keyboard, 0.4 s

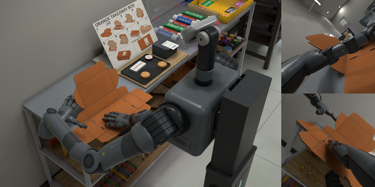R -131 1237 1174, -19 97 15, -77 -24 59, 29, tips 58 103 74, 33 142 96, 6 154 100, -22 144 97. L -360 1176 1216, 15 83 53, -26 55 -79, 96, tips 124 -4 34, 33 -142 97, 6 -155 99, -22 -144 97. Base. Camera 2002, -1 65 76, 100 2 0

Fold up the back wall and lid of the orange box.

R> x16 index 0 -1 1 middle 0 -1 1 L> d19 r48 s46 k11 e11 j5 index 0 -2 -3 middle 0 1 1
